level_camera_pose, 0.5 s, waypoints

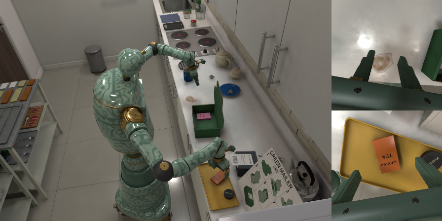R 178 1189 845, 6 100 6, 63 1 -78, 101. L 131 1116 1553, 27 96 0, 1 0 -100, 44. Base. Camera 1273, -6 66 75, 100 8 0
R545797461506600506563501422101 L533779638527596500501500400044 B500500500

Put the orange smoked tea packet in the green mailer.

R545798461506600505562500422101
